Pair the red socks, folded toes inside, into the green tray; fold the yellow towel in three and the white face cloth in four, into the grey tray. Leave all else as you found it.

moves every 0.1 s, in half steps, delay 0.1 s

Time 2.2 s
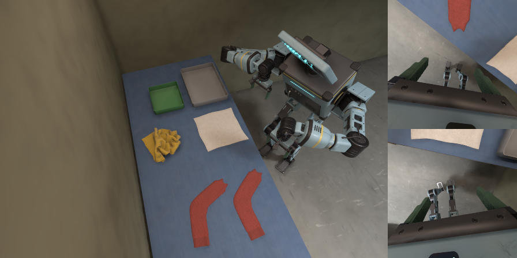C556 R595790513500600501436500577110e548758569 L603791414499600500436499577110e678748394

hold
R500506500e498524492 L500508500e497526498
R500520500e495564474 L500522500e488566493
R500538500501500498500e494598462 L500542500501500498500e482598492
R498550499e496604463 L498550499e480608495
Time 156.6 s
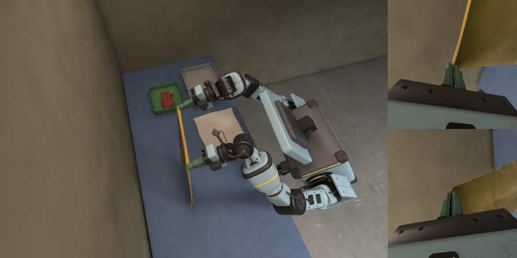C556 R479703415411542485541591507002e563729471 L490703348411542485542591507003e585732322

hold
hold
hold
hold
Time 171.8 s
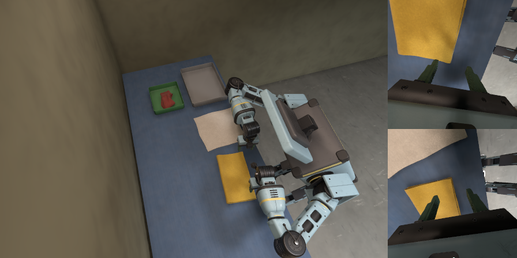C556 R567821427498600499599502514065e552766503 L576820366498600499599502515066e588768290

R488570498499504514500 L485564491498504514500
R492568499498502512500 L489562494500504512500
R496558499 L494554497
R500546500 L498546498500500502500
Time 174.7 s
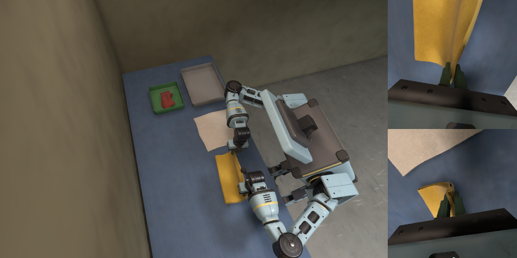C556 R549822425491600499599510514010e552768503 L559822362490599499599510513010e588769290

R451408491500498500500 L453410492500498498500
R449410491 L449412491
R442416494500498498500 L446416496500496500500
R433422500500496498500 L442422504500494500500
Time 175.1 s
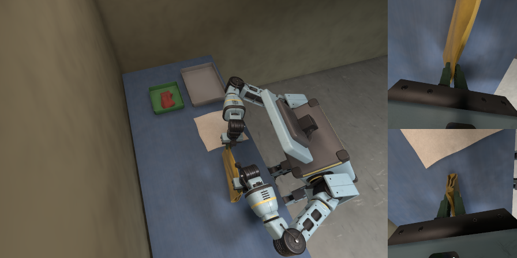C556 R538802423491600498598509515010e552759499 L549802361491600499599509515010e586761294

R421438508500488500500 L442438516498488500500
R412454515500478500500 L444454529498480500500
R405472521500474500500 L448470541500474502500e471470558
R402484527500474502500 L451484548500472502500
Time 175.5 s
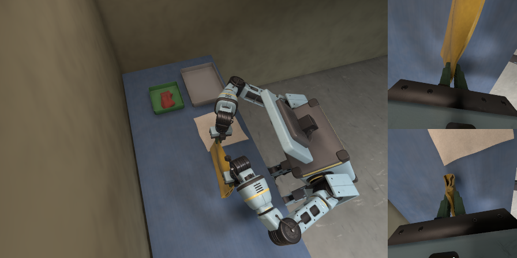C556 R521790425492600497596508526010e551757495 L537790366492600498596508525010e580754305

R401492529500472502500e495496481 L452490550500472502500
R401492529500472502500 L452492550500472502500
R399492529500474502500 L452492550500472502500
R402494527502474502500 L454492551500472502500
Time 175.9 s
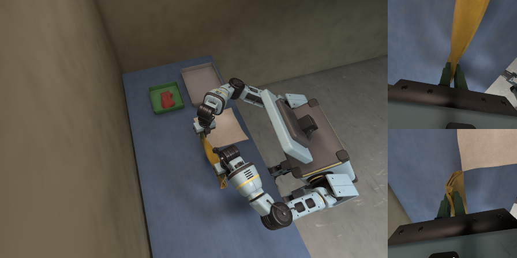C556 R502788431493600496590508542010e550756492 L528788375493600496590508542010e576752316

R414496525502476502500 L461492546500476502500
R432496518500480502500 L469494535500482502500
R461498511 L482496519500488502500
R485500503502496502500
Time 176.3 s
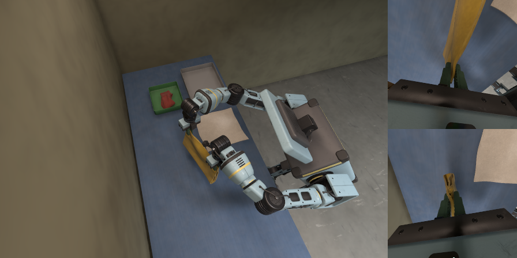C556 R484786437494600494582508557009e548756480 L520786385493600495582509556010e572751330

hold
hold
hold
hold
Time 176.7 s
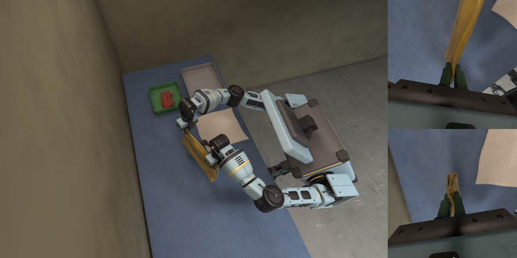C556 R482786437493600495581509558009e548756478 L519786386492600495581509558010e571751332

B501498499
B501494498
B501491497
B501488496
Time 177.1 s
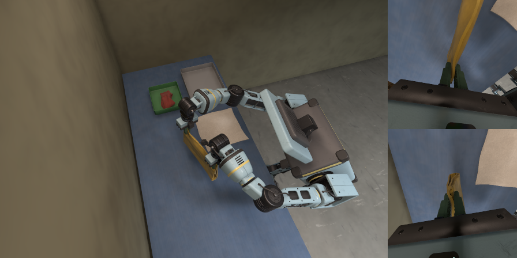C556 R482786438493600495581509558009e548756480 L519786387492600495581509558010e571751333

B502486494
B503483493
B503480492
B503477492
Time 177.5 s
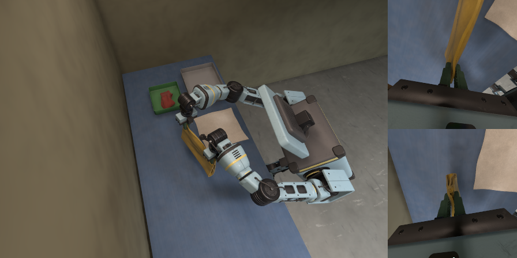C556 R481786447493600495582509556009e547756487 L517786395492600495582509556010e568751340

B503475491
B504473490
R500500500 B504471488
B504469488
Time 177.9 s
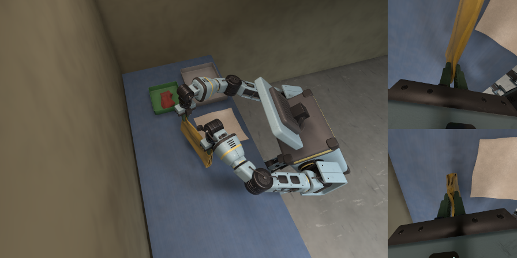C556 R478786464493600495584509554009e546756504 L513786411492600495584509554010e561751356

B504467487
B505465487
B505463486
B505462486
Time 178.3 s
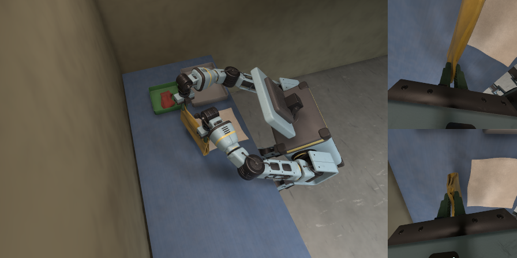C556 R476786485492600496586509551009e546756523 L509786431492600495586509551010e555751375

B505462485
B505461485
B505460485
B506460485
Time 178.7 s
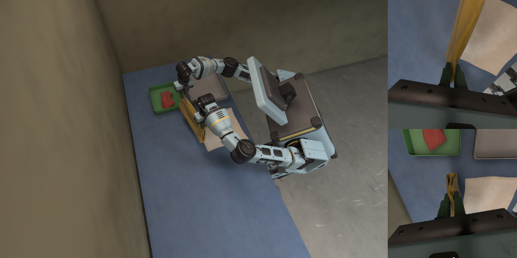C556 R475786506492600496588509548009e546756539 L505786451492600496587509548010e550751390

B506460484
R500500500500502500500 B505460484
L500500500500502500500 B505460485
B505460485
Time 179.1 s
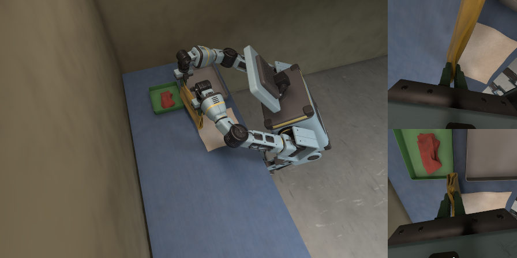C556 R475786532492600496590509543009e547756561 L502786475492600496589509544010e544751412

B505461485
B505463486
B505464486
B505465487
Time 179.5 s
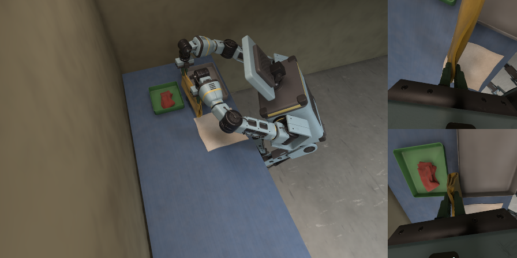C556 R476786559492600497592509539009e550756587 L500786501492600496592509539010e539751438

B504467487
B504469488
B504471489
B504473490
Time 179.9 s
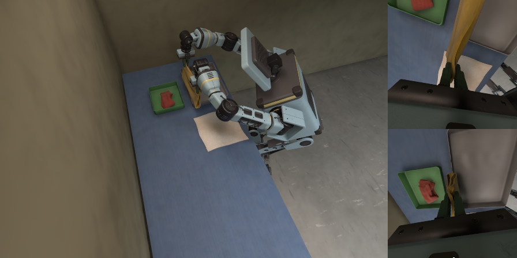C556 R477786579492600497593509535009e552756604 L500786520491600497593509535010e536751456

B503476491
B503478491
B503481492
B503483494
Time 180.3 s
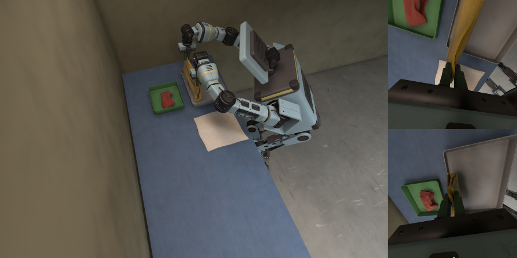C556 R479786594492600497594509533009e554756616 L500786534491600497594509533010e534751468

B502486495
B501489496
B501492497
B501495498
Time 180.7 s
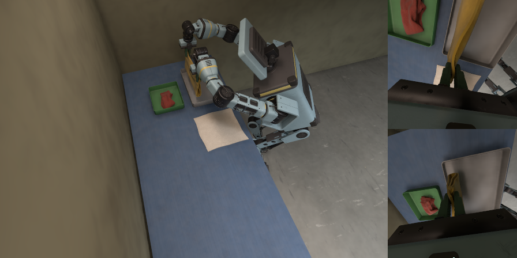C556 R480786601492600497595509531009e555756621 L500786541491600497594509532010e534751474

hold
hold
hold
hold
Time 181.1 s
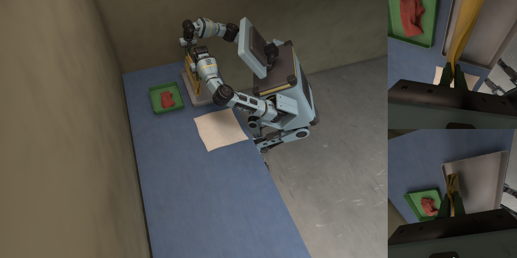C556 R480786603492600497595509531009e556756622 L500786543491600497595509531010e533751475

hold
hold
hold
R504524514500506500500 L491524509500508500500
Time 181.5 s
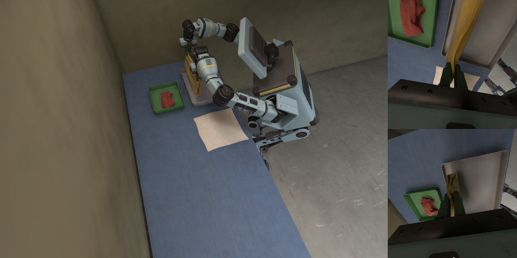C556 R480786603492600497595509531009e556756622 L500786543491600497595509531010e533751475

R505550526500512500500 L484550518500512498500
R501576522 L488576516500510498500
R501586508 L497586506
R514578502500502500500 L514580502
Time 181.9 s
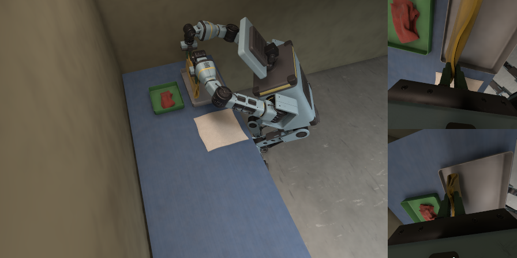C556 R481798607492600498596509527009e557761629 L498798546492600497596509526010e532756477

R527564509 L529566506
R538554513 L540556511
R542550515498502502500 L544550512498500502500
R542546513499502506500 L542546511499500506500e498510498
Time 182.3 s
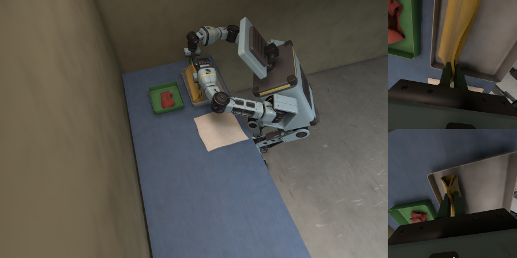C556 R487812608491600498596509526009e561769638 L504812547491600498596509526010e529764474

R542542513497502508500 L542544511497502506500
R542540513497502508500 L542540511497502506500
R540538515497500508500 L542538513497502508500
R540542515497500508500 L544542512497500508500
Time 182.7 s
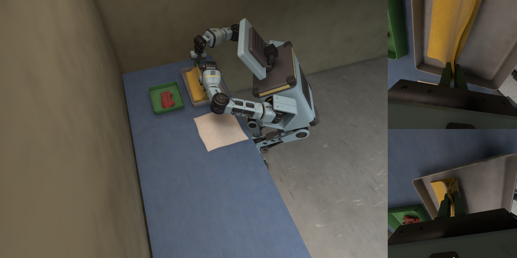C556 R497821610485599496595515526009e570775650 L513821550486599496595515526010e529767475

R540542513497502508500 L544542512497500508500
R540540513497502508500 L542542513497502508500
R540540515499500510500 L540540511497502510500
R538538513499500510500 L540540511497500510500e503504524
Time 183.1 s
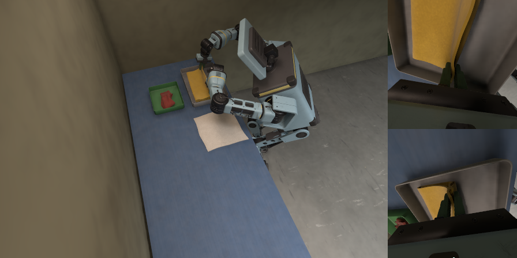C556 R507832613479598494594522525009e582782660 L523831552479598494594522525010e529771479

R536534512497500508535 L538536511497498508535
R523522509 L525520507
R513508506 L514506502
R510498503 L510498503
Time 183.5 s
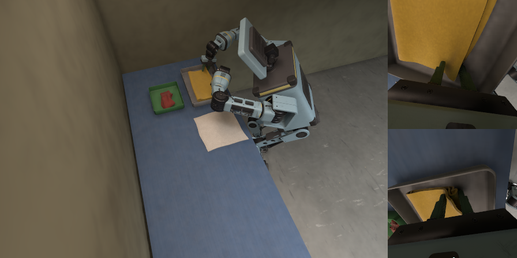C556 R512836615475597493593526525037e588783664 L529836554475597493593526526042e529772482

R517496504 L517498506
R523496507 L523496507
R525494507 L525492507
R521486505 L521484507
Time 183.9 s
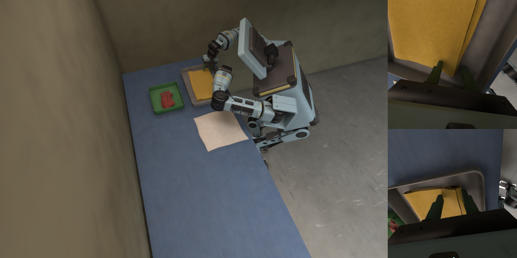C556 R516836616475597493593526525044e591783666 L533836555475597493593526526045e530771484

R515474504 L515474506
R508456503 L508456503
R504442499502500498496 L502444500500500498496
R496444499503500490500 L494442497503500490500
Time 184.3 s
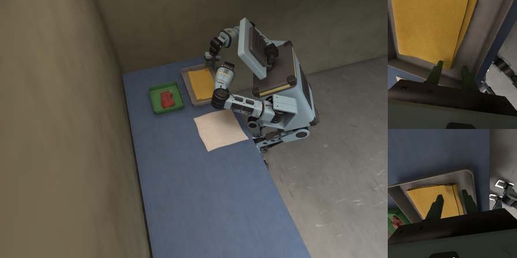C556 R519828617475597493593526525044e594781667 L536828556475597493593526526045e530768485

R489452495505500479500e452472474 L487452496507500479500
R485458494507498473500e445466467 L485458496509500473500e496496470
R487458494507498473500 L485460496507500475500
R490462497507500479500 L490462499507500479500
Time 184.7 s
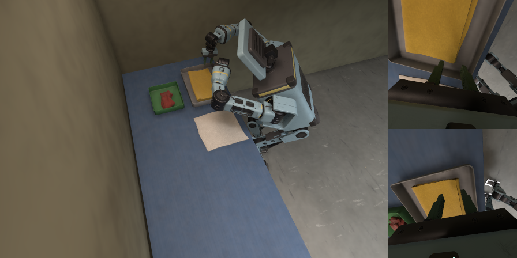C556 R516817616492600497596508526040e583774661 L533817555492600498596508526041e530765479

R494474499506500485500 L494476499506500483500
R496486499503500492500 L496486499503500492500
hold
R500500500
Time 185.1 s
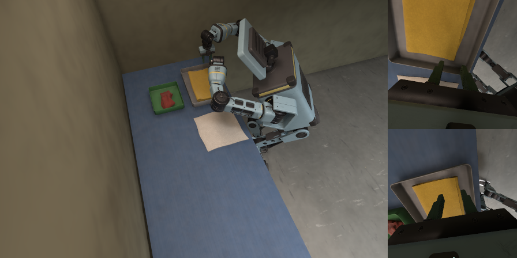C556 R515813616500600500596500526040e579772657 L532813555500600500596500526041e529766477

L500500500
R503500494500502500500 L499500496500502500500
R520500469500508500500 L504500469500508500500
R539502441500514502500 L508500438498514502500
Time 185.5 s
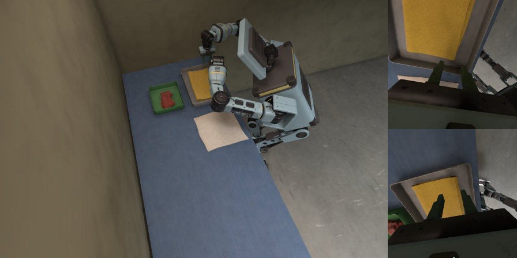C556 R517813613500600500597500524040e579772657 L532813552500600500597500524041e529766475

R552502419501518504500 L511500416498518502500
R557502410500520502500 L512500408500520502500e502502409
R559502408498522502500 L512500406500522502500e508502406
R559504408498522502500 L512500406500522502500e514502407
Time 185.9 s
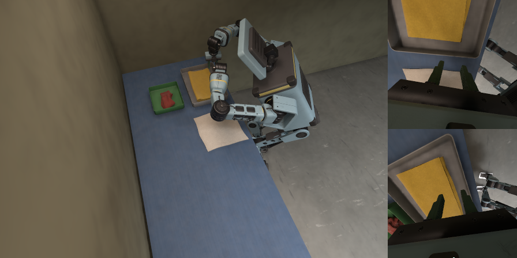C556 R527814597498600500599502512040e577771656 L534813536497600501599502512041e529767462

R561504407498522502500 L512500406498522502500e518508407
R559502408500522502500 L512500406498522502500e525510410
R559502408500522502500 L512502406498522502500e532506407
R557504410498522502500 L512500408500520500500
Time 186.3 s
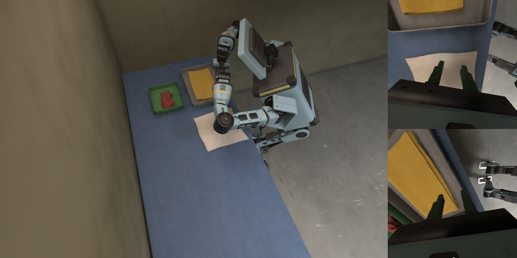C556 R539814577495600501600505495040e571768650 L536814516495600501600505495041e532768441

R550502421498520502500e463476444 L510498420500518500500
R542502436498516500500 L508500436498516502500
R524500465 L505500463
hold
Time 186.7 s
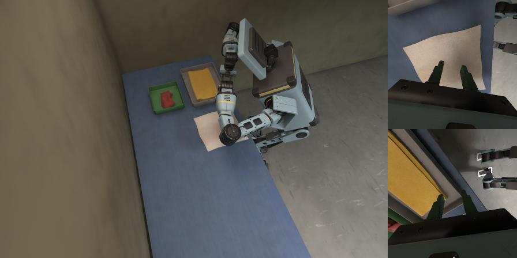C556 R549815561494600501598506482040e562764637 L538813499494600501598506482041e541770422

R500500500500500500500
hold
hold
B500500501
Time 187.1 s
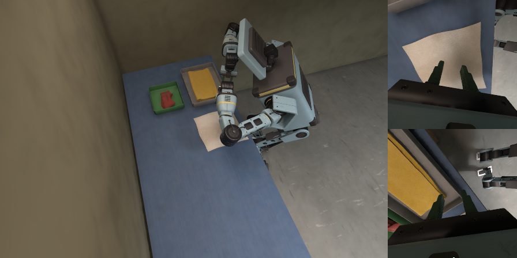C556 R549815561494600501598506482040e561764637 L538813499494600501598506482041e541770422

B499500508
B498499521
B497498537
B495497551
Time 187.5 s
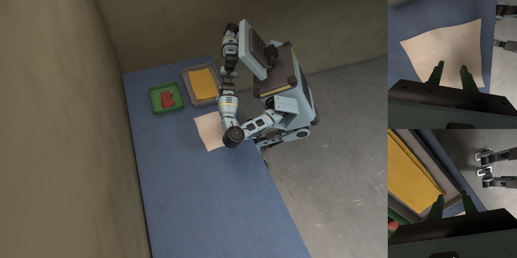C556 R548815556494600501599506488040e556764633 L540813494494600500599506488041e548770417

B494496561
B494496568
L500500500 B494496572
B493496572
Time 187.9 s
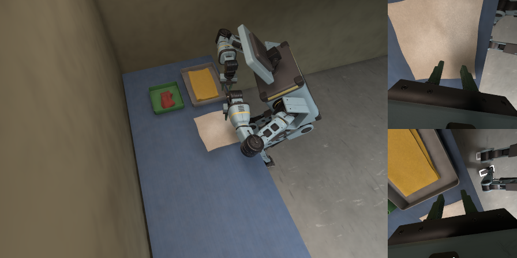C556 R547815539494600500600506508040e539764615 L551813476494600499599506508041e574770402

B493496568
B494496561
B496497551
B497498538
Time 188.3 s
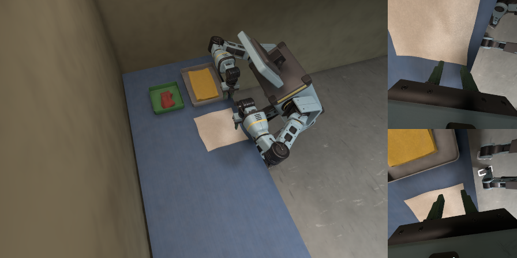C556 R549815524494600499597506524040e529764600 L564813463494600498597506524041e595770395

B498499523
hold
hold
hold
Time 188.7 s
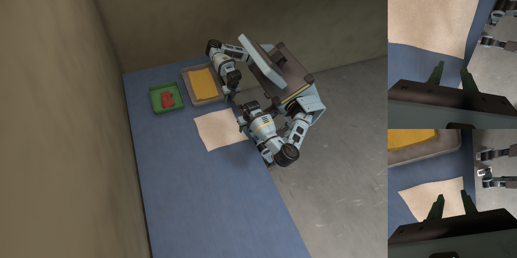C556 R550815519494600498595506530040e525764592 L568813459494600498595506530041e607770392

hold
hold
R518530504 L521530508
R531562509500498500500 L539562516500498500500
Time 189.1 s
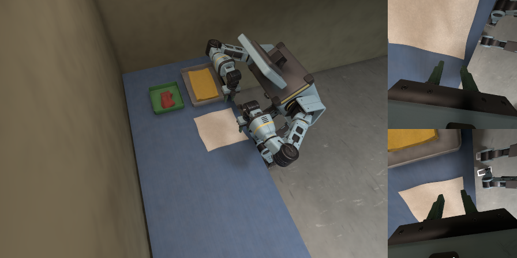C556 R551817520494600498595506530040e525765592 L569816460494600498595506530041e607771392

R536580511 L545578517
R533580510500498500500 L539580515500498500500
R519574505 L526574510
R508564503e498532495 L511562504e501530498
